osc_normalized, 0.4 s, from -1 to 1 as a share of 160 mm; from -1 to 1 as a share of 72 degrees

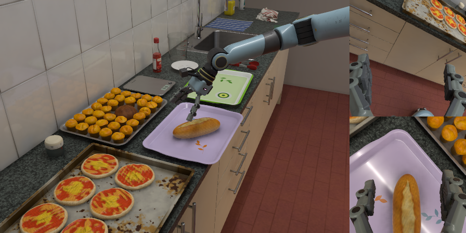R 452 -650 118, 57 -6 -82, 10 -99 14, 96. L 596 263 178, 56 -66 -50, -54 -75 39, 104. Camera 864 385 733, -30 -81 -50, -94 35 0

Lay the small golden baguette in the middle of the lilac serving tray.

done
